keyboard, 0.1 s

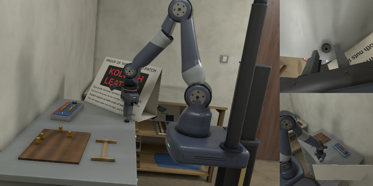R -18 398 1152, 0 100 0, -42 0 91, 38. Base. Camera 1379, 3 23 97, 99 -11 0

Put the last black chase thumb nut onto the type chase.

> f5
